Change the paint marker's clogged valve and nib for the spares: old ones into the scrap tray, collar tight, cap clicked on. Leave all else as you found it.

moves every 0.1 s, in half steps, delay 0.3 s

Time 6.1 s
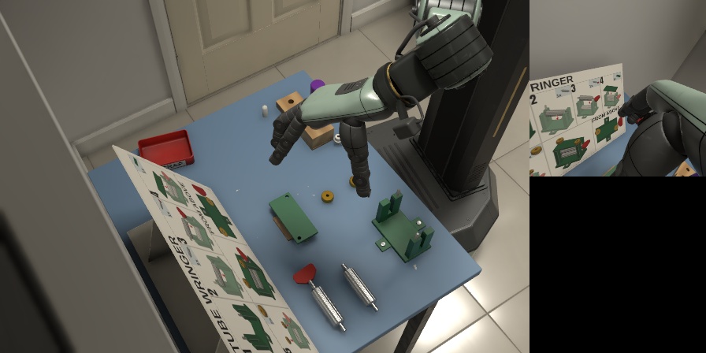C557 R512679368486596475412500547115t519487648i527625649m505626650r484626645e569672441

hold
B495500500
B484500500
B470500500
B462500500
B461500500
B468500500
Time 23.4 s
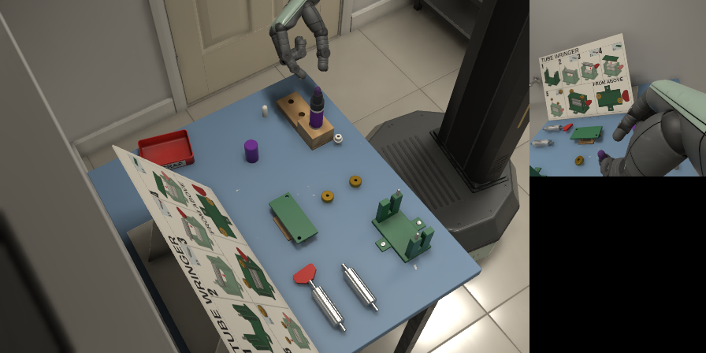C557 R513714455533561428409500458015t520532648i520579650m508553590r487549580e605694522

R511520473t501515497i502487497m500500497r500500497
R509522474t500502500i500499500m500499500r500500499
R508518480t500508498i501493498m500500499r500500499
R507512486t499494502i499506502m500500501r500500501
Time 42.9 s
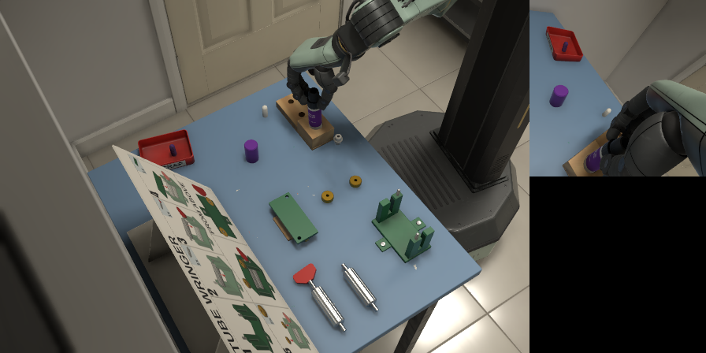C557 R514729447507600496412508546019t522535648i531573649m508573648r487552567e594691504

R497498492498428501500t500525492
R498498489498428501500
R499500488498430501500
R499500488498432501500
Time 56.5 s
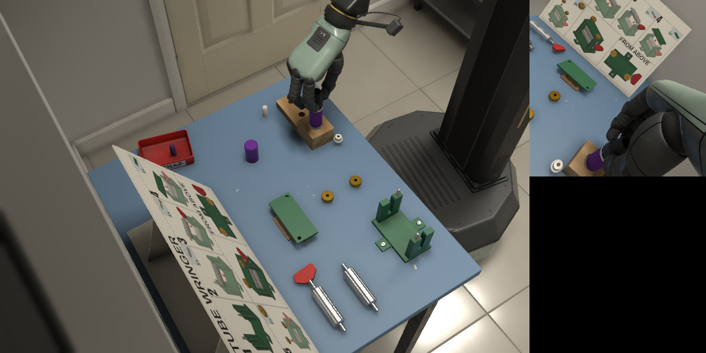C557 R517728446501600499419500442019t518536648i530573649m508575649r487552567e604694518

R499500498503564501500
R502500499503568501500
R502498499502574499500
R500500500502578499500
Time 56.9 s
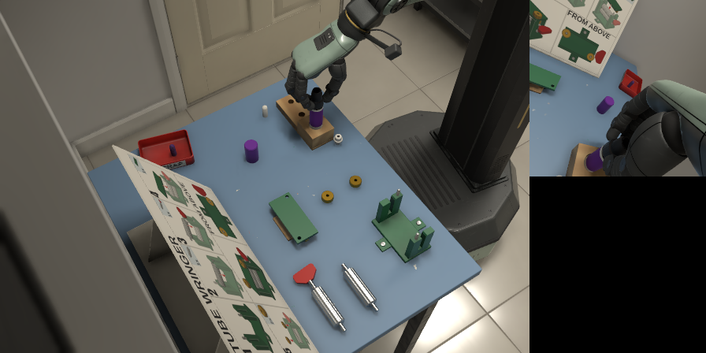C557 R516728446500600499401500486019t518536648i530573649m508575649r487552567e603694515

R500500500502582499500
R502498499502564499500t504524492
R501498497502530499500
hold
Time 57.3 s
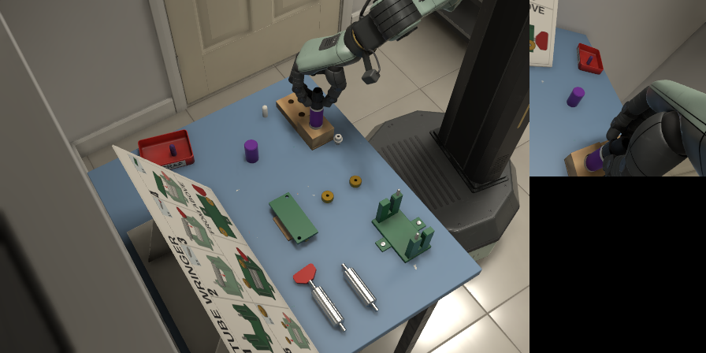C557 R516728446500600499409500541019t518536648i530573649m508575649r487552567e596692505

R501498502
hold
hold
R491500508496500493500
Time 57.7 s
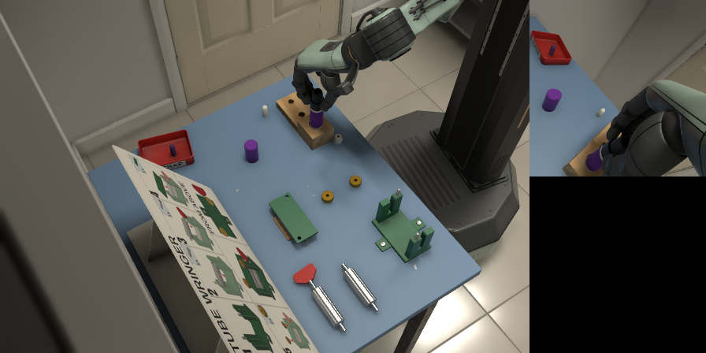C557 R516728446499600500425500566019t520536648i530573649m508574649r487552567e592690497

R482500517489494488500
R485500510493464490500
R490500499498432497500
R492500496500420500500t499525492
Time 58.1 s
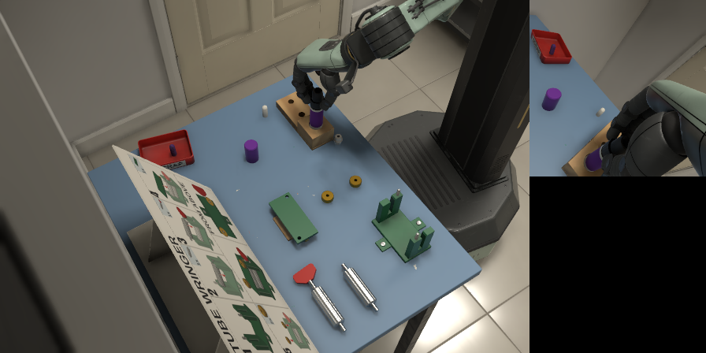C557 R516728447501600499425502566019t520536648i530573649m508574649r487552567e591690498

R494498494498420501500
R496498493498424501500
R497500492498426501500
R496500491498428501500
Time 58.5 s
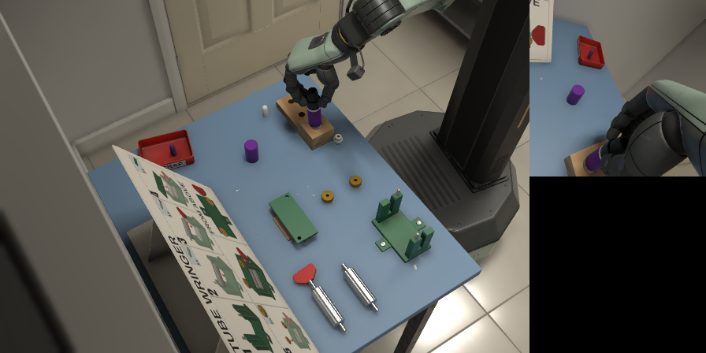C557 R514728446508600499403508522019t522535648i530573649m508573649r487552567e596692507

R498498489498430501500
R499498488497432502500
R499500488497432502500
R501500490498430501500t499525491i499493498
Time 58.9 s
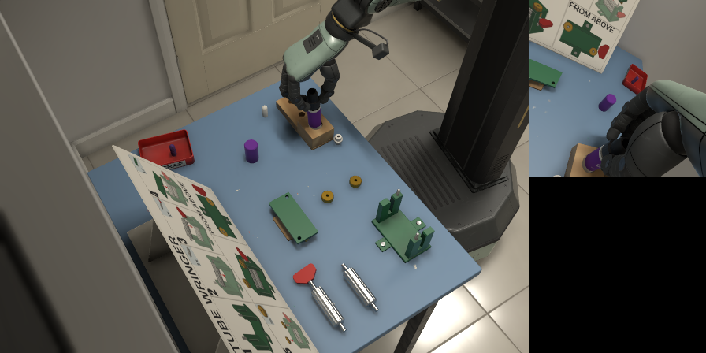C557 R514728446508600503404509473019t521535649i530572649m508573648r487552567e598693512

R502498489498430501500
R503500491498430501500
R503498491500428500500
R504498492499426498500
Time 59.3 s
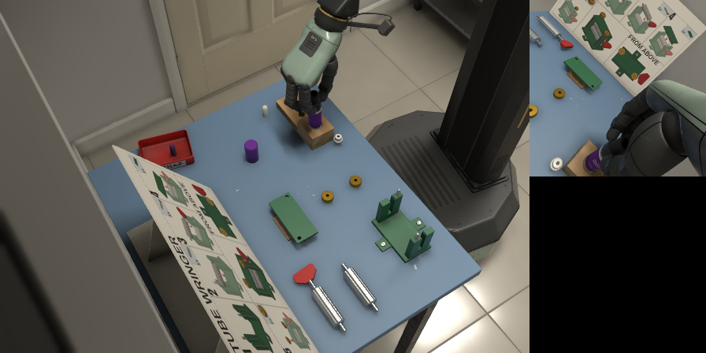C557 R515728444506600506431508428019t521535649i530572649m508573648r487552567e596693513

R506498494499424498500
R508498494499420498500
R509498496499416498500
R513498498499414498500
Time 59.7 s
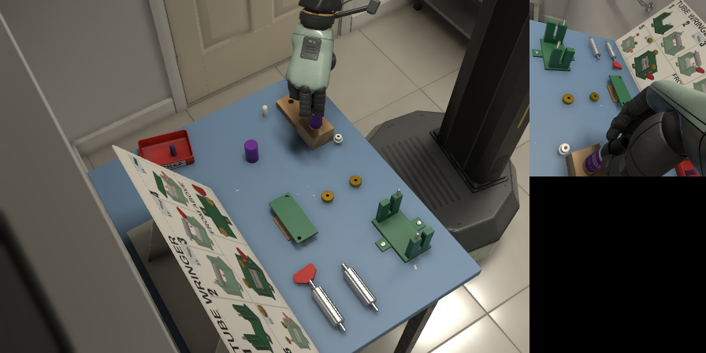C557 R516728443502600508478508403019t520535648i530572649m508573649r487552567e588691510

R514498500499416498500
R504498507495442496500
R494498513489478491500
R493498512490524492500
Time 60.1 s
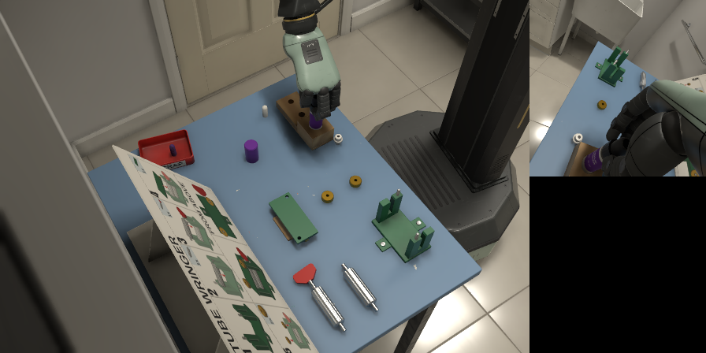C557 R517727444497600507540508408019t519534648i530572649m508573649r487552567e576687505

R497500507496564498500
R501500504500582500500
R501500502500586500500
R501500497501582502500
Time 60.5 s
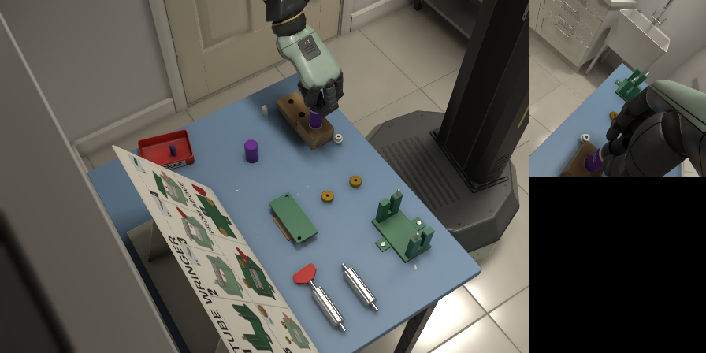C557 R517727445500600500555500416019t519535648i530573649m508574649r487552567e572685505

R501500497501578502500
R500500500499576503500
R501500502499570503500
R501498502501566502500
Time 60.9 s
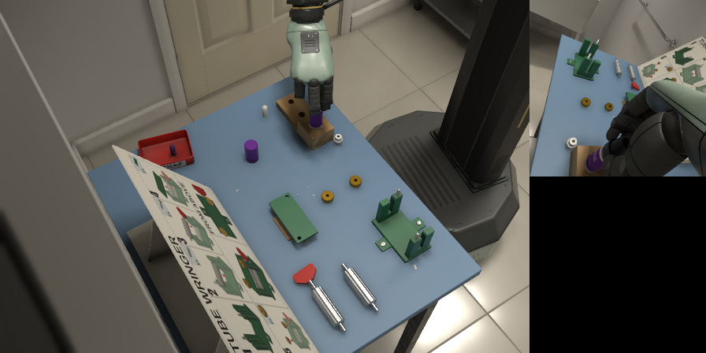C557 R517727446501600501495501400019t519535648i530573649m508574649r487552567e588691512

R500500500501564502500
R500500500501562502500
R500500500501560502500
R500500500501560502500
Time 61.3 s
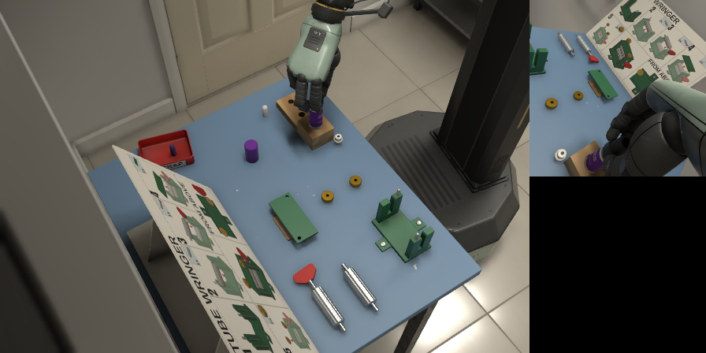C557 R517727446501600500443501418019t519535648i530573649m508574649r487552567e600694516

R500500500501560502500
R503500501501562502500
R502498499502564499500
R500500500502564499500
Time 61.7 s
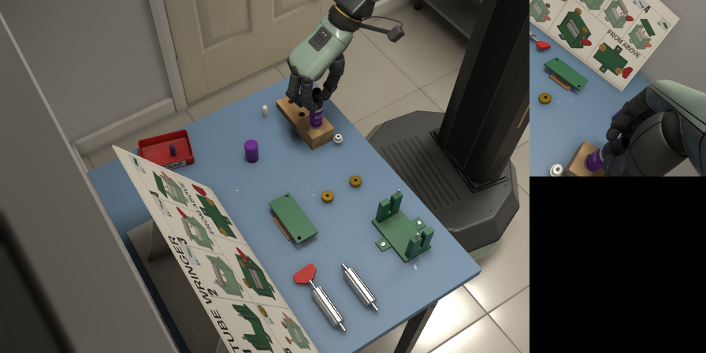C557 R516727446500600500412500453019t519535648i530573649m508574649r487552567e604694518

R500500500502568499500
R502500499502574499500
R502498499502578499500t502524493
R502498499503582498500
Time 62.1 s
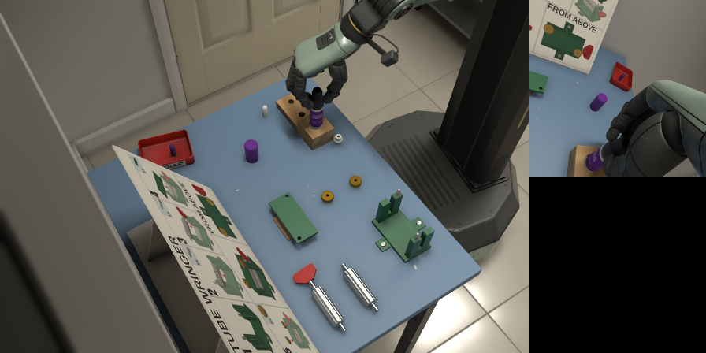C557 R516727446500600499400500507019t519535648i530573649m508574649r487552567e600693511

R500498500503562498500
R499498498502526499500
R500500500502506499500
hold
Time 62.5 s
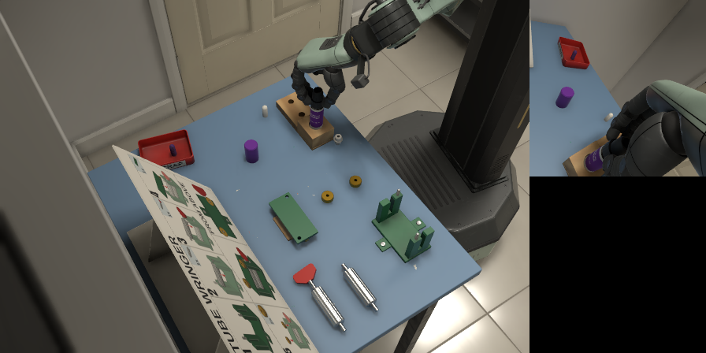C557 R517727446500600499418500557019t519536648i530573650m508574649r487552567e594691500

R503498501
R500500500
R493500507495500496500
R486500519489496491500
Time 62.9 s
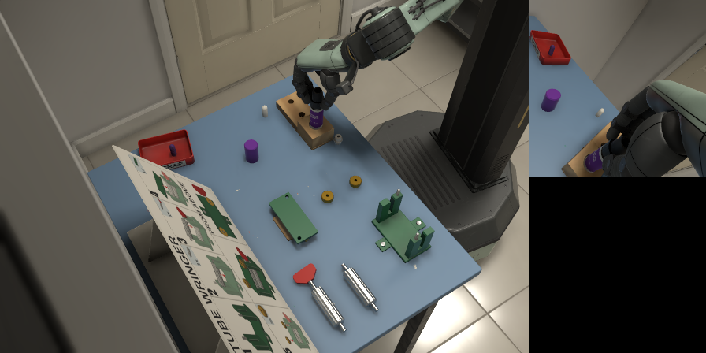C557 R516727446500600500425500566019t519536648i530573650m508574649r487552567e591689497

R486500514492470491500
R489500505497436495500
R492500498500422500500
R492500496499422503500
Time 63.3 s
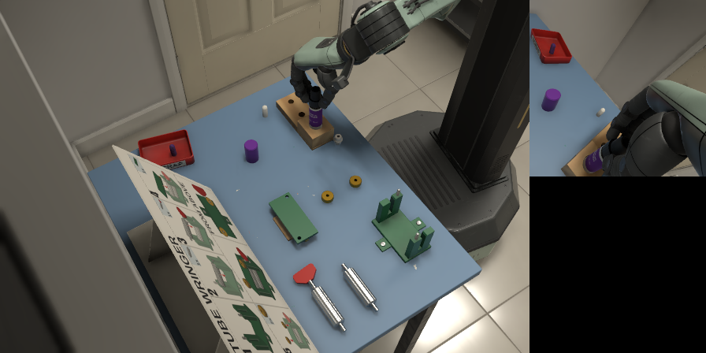C557 R515727447503600496424505565019t519535648i530573650m508574649r487552567e591690499

R491500494498424501500
R494500494498426501500
R496500493498428501500
R497500492498430501500m499490496
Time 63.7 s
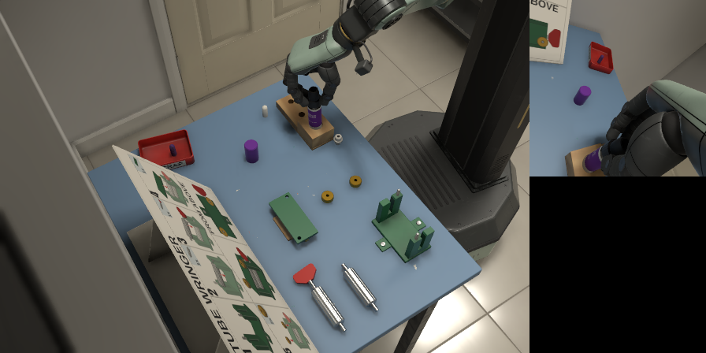C557 R514727447508600498402508517019t520535649i530572649m508573648r487552567e596692508

R498500489498430501500
R498500489498430501500
R499500488498432501500
R499500488498432501500
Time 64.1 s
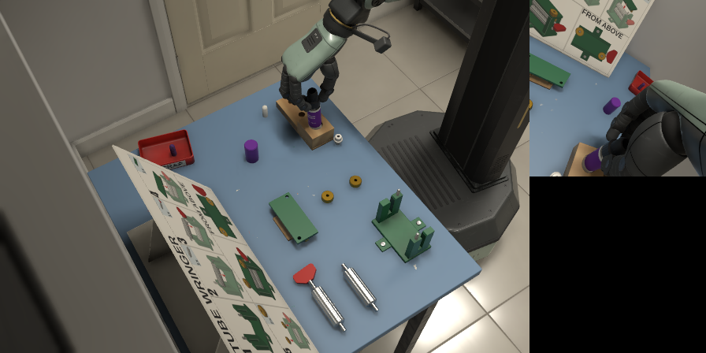C557 R514727446508600502407508463019t520535649i530572649m508573648r487552567e598693513

R501500490498430501500
R501500490497428499500
R503500491499424498500
R504498492500420500500t499526491
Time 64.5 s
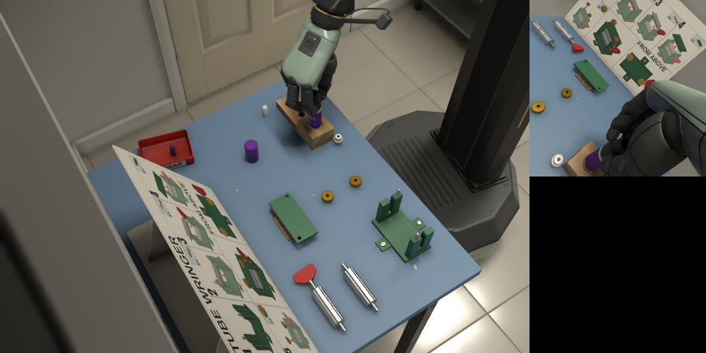C557 R515727444505600506444508418019t520534649i530572649m507573648r487552567e593693512

R506498494499418498500
R508500494499416498500
R511498495499414498500
R512498497499414498500
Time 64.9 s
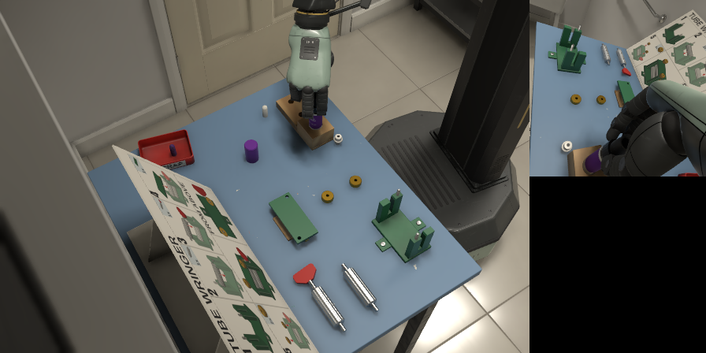C557 R516727443501600508499508400019t520535649i530572649m507573649r487552567e582689508

R506498506493440497500
R500498514488476493500
R497498514488520493500
R496500508495562496500
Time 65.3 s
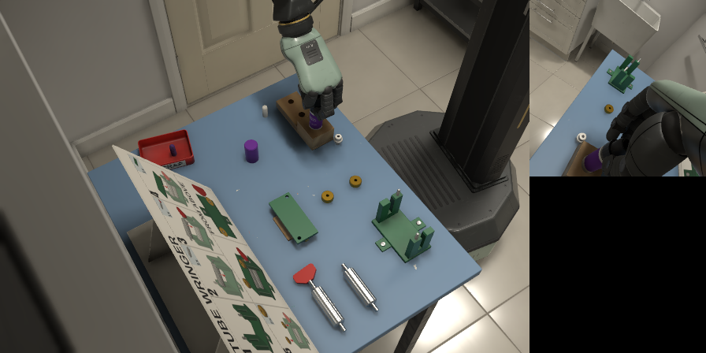C557 R517727444497600507553508415019t519535649i530572649m507573649r487552567e573685503

R499500503500582500500t501523492i499491497
R500500500501586502500
R502500499500584500500
R502500499500578500500
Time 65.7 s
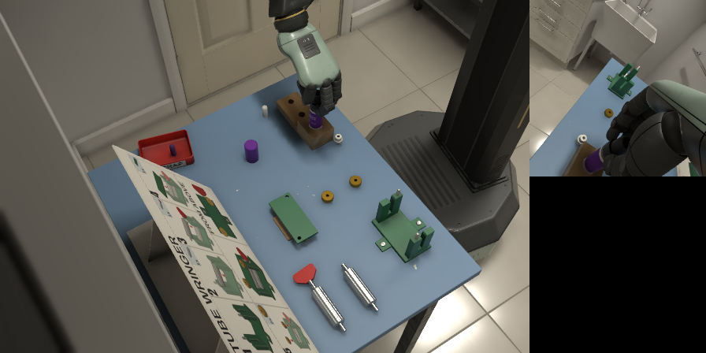C557 R517727446501600500542500409019t518536648i530573650m507575649r487552567e575687507

R500500500499574503500
R498500501499570503500
R501500502501566502500
R501500502501562502500
